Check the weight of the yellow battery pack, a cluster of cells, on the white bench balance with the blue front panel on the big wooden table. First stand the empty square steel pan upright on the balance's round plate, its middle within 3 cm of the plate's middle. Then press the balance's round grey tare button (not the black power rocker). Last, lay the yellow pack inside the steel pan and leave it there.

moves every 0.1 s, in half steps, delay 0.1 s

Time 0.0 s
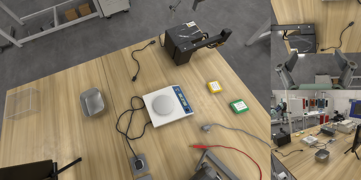C566 R538606386500600500405500467096e491570442

hold
R491498493498504500500
R474498481496510500500
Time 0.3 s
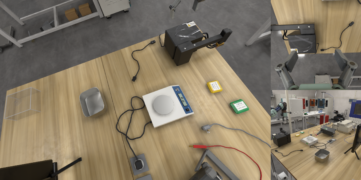C566 R538606386500600500405500467096e491570442

R450496462494518497500
R432494448492526497500
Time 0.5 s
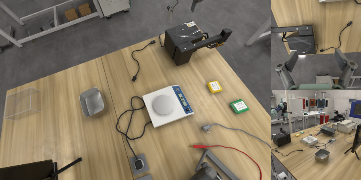C566 R534606383500600498404500472096e490570442

R419490440488532497500
R411492439488534499500
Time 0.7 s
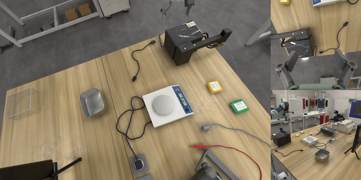C566 R527605377501600495402501482096e486571441

R407492438488532499500
R405490438488532499500
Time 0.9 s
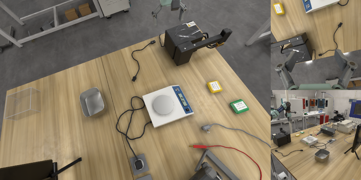C566 R515603369502599490400501497096e480572438

R404490442488532501500
R400492444488534503500
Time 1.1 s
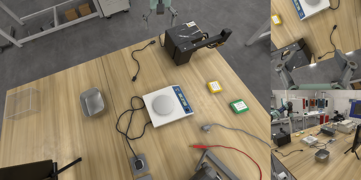C566 R508603365501599487400502505096e478572438

R402492446488532503500
R401492450488532503460
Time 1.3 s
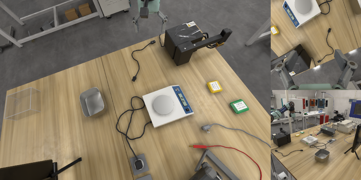C566 R497602359499598483401502517096e474573436

R399490452488532503460
R399492454487532505460
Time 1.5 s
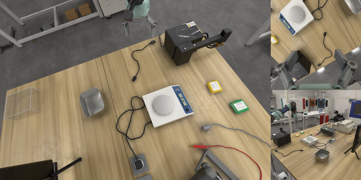C566 R487601354496598479404502528096e470573435

R397492455487532505500
R394492457489532505500
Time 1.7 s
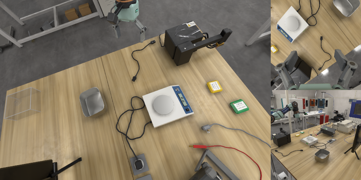C566 R476600349492597476408502539096e466572433

R394490461489530507500
R392490463489530507460
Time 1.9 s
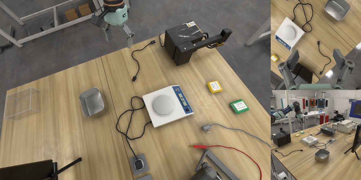C566 R465599345488596474413503549086e463572432

R391492467489530507465
R389490469489532507500
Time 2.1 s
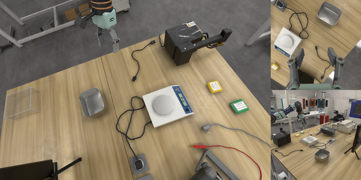C566 R454598342483594472418503558059e459571430

R392490473491530509500
R390490475491530509500
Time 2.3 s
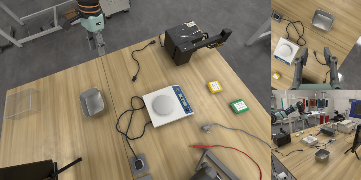C566 R443597338478593470425503566045e455569428

R392492479491530509500
R390490481491532509500
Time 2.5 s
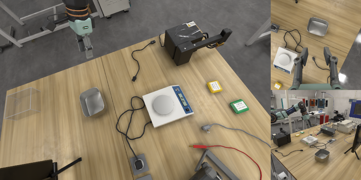C566 R428596336471591471435504576045e450567425

R393490483493530509500
R397490486493528509500
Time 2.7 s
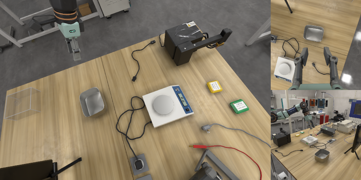C566 R420596334467590472441504581045e448566424

R409492489493524509500
R430494494495520507500
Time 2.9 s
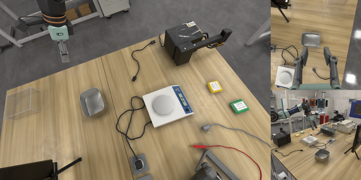C566 R407595333460588473451504587045e442562422

R458496495497512506500
R484498498
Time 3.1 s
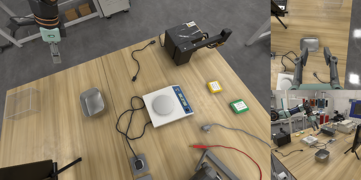C566 R403594332458587475455504589045e441561421

hold
R500498500498500500500
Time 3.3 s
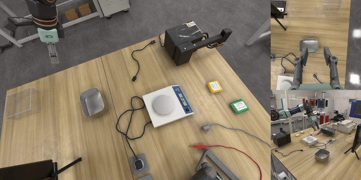C566 R402594332457587475455504589045e441560420

hold
hold
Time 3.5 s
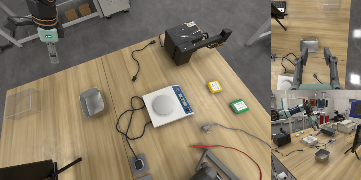C566 R402594332457586474456505589045e441560421

R500504500
R500510500e500506498
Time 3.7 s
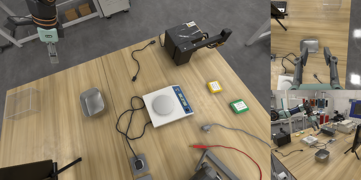C566 R402594332457586474456505589045e441561421

R500518500e500516498
R502526500e500528498
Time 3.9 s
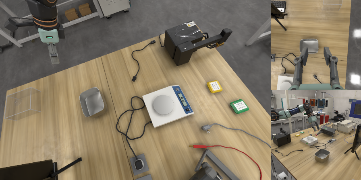C566 R402596332457587474456505589045e441562421

R502534500e500536498
R500542500e500542498
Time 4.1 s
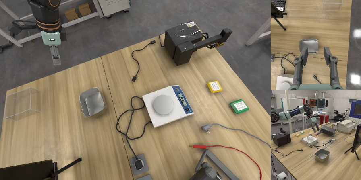C566 R402598332457587474456505589045e441563421

R500548500e500544500
R500554500e500544500
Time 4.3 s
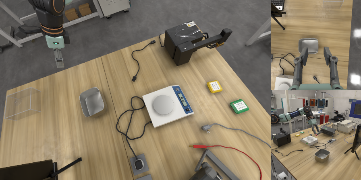C566 R402603332457587474456505589045e441568421

R500550500e500542500
R500542500e500540500
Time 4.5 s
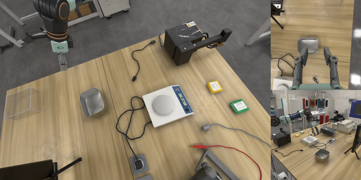C566 R402609332457587474456505589045e441572421

R500538500e500540498
R500540500e500542500
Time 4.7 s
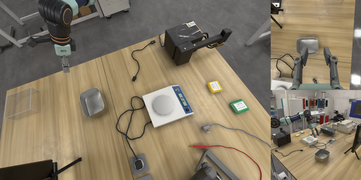C566 R402613332457586474456505589045e441577421

R500540500e500542498
R500542500e500542500
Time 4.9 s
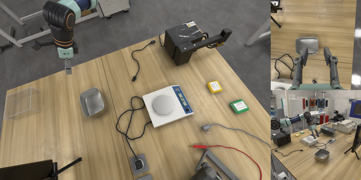C566 R402617332457586474456505589045e441581421

R500542500e500540500
R500540500e500540498
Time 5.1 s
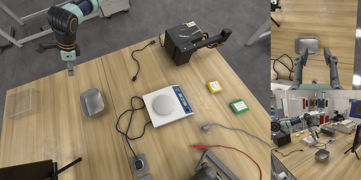C566 R402621332457586474456505589045e441585421

R500540500e500540498
R500542500e500542500
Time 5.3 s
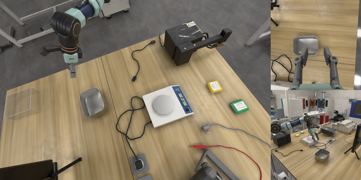C566 R402625332457586474456505589045e441589421

R500540500e500540500
R500540500e500542500
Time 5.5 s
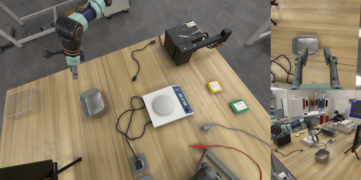C566 R402630332457587474456505589045e441593421

R500540500e500542498
R500542500e500542498
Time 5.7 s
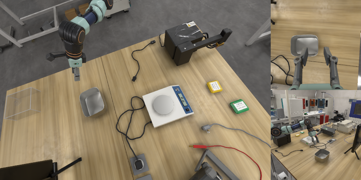C566 R402634332457586474456505589045e441598421

R500544500e500542500
R500542500e500542500
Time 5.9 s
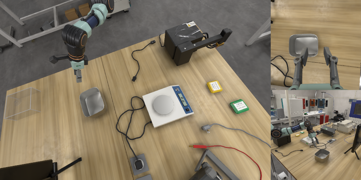C566 R402638332457587474456505589045e441602421

R500542502e500542500
R500540500e500542500
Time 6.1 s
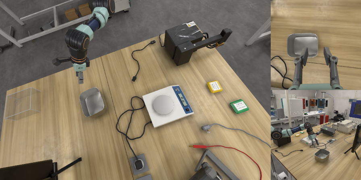C566 R402643332457587474456505589045e441606421

R500542500e500542498
R500542500e500542498
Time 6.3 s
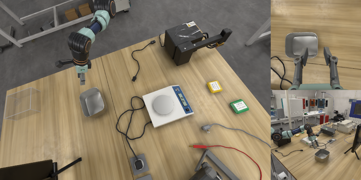C566 R402647332457586474456505589045e441610421

R500542500e500542498
R500540500e500542498
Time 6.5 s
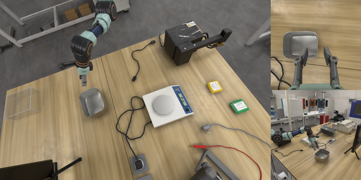C566 R402652332457587474456505589045e441617421

R500542500e500542498
R500542500e500542500
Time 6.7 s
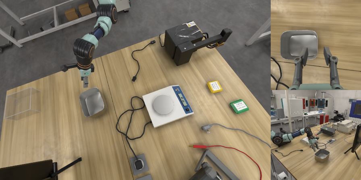C566 R402655332457587474456505589045e441619421

R500542500e500542500
R500540500e500542498
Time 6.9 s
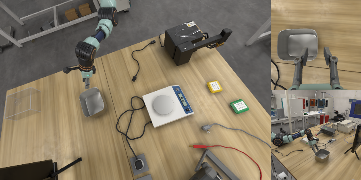C566 R402660332457586474456505589045e441623421

R500534500e500542498
R500526500e500536498
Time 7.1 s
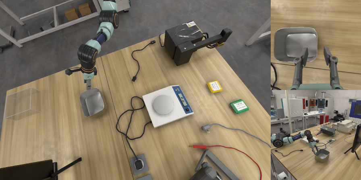C566 R402664332457587474456505589045e441628421

R500516500e500522498
R500508500e500508498
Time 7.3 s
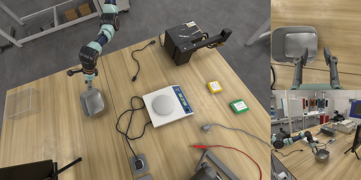C566 R402666332457586474455505589045e441632421

hold
hold
R496512500500502500500
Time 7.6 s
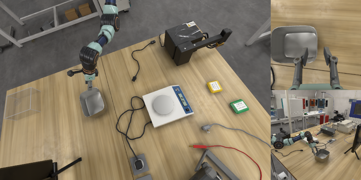C566 R402666332457586474456505589045e441633421

R490526497
R483540494500502500500
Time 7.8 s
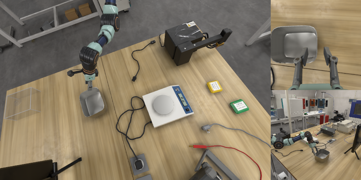C566 R402667332457587474456505590045e441633421

R479546491500502500486
R479548491500504500500
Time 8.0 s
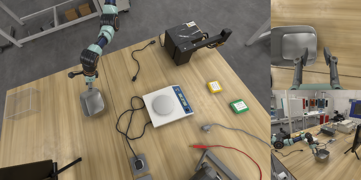C566 R400671332457587475457504590045e440632420

R481546490
R483538492
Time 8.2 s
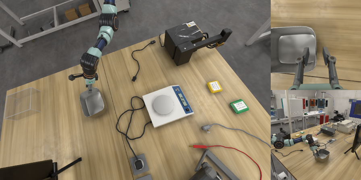C566 R398676331456587476458504591033e439631419

R487526494
R494512497
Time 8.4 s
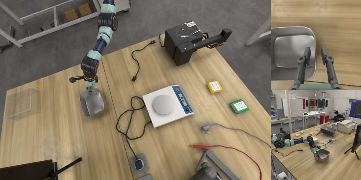C566 R396680330456587476458504591031e438629418

hold
R500500500
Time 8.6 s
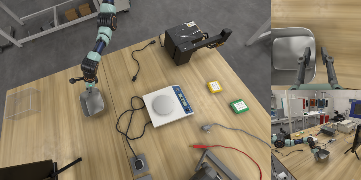C566 R395682329456587476458504591031e437629418

R500500500500500500470
hold
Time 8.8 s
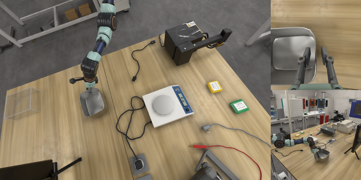C566 R395682329456587476458504591031e437629418

hold
hold
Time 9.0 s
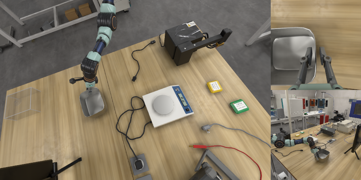C566 R395682329456587476458504591015e437629418

hold
hold
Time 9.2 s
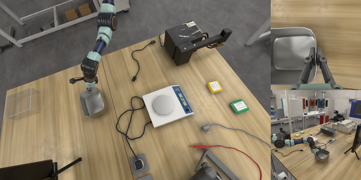C566 R395682329456587476458505591004e438629418

hold
hold
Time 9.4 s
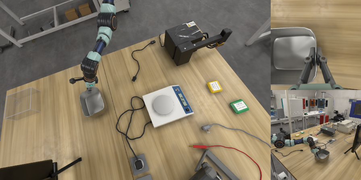C566 R395682329456587475458505591004e437629418

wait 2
R500490500
R502476500500498500500
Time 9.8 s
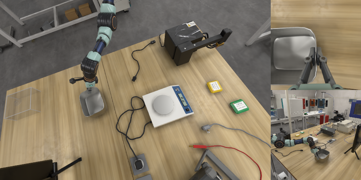C566 R395682329456587475458505591004e437629418

R511462493500494500500
R524456487498486500500
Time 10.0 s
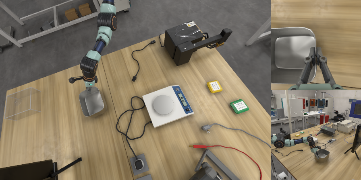C566 R395679330457587475457504590004e438629418

R541456477496478500500
R553460474498470500500
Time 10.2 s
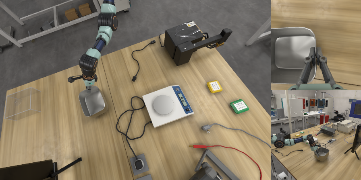C566 R398674328458587473452504587004e438629418

R562464469498466500500
R567466466496464498500
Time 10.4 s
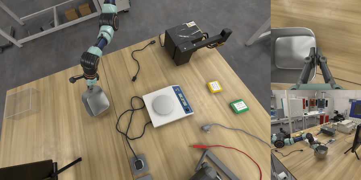C566 R404671325461587468442504581004e440630418

R568468468496462498500
R566468468496462498500
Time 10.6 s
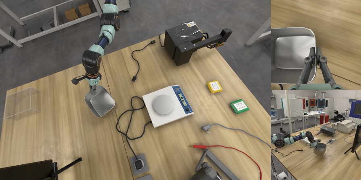C566 R411668322467587463432505573004e442630418

R564468467496464498500
R564466467497464496500
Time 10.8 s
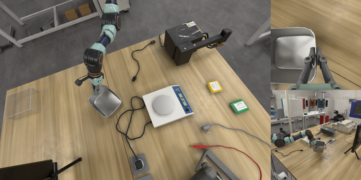C566 R418665319472587458422506563004e444630418

R564468471498464496500
R562470473498466498500
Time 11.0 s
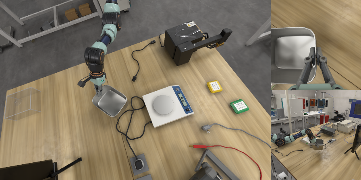C566 R425661316479587455415507552004e445628416

R549476476498474498500
R536482482498480498500
